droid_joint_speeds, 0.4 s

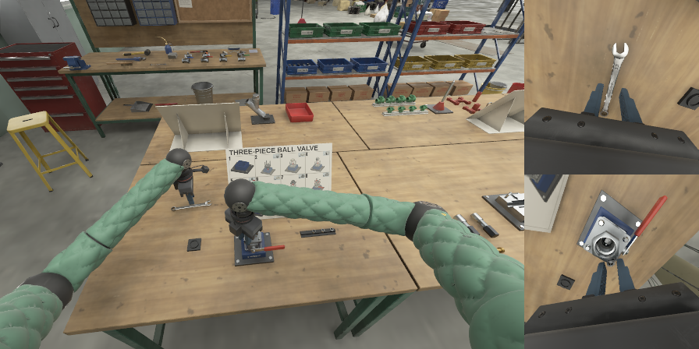R joints 55 25 -80 120 60 -100 -53, 539 58 122, 0 0 -100, -62 -78 0, 20. L joints 31 36 -34 96 46 -103 135, 773 303 52, 0 0 -100, -97 -23 0, 30. Torso joints 849. Base. Head 0 42. Camera 148 3 764, 74 0 -68, 0 -100 0

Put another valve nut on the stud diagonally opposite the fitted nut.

[0.11, 0.11, 0.08, 0.09, 0.16, -0.04, -0.20, 0.75, 0.00, 0.00, 0.00, 0.00, 0.00, 0.00, 0.00, 0.73, 0.000, 0.000, 0.000, 0.000, 0.00, 0.00]
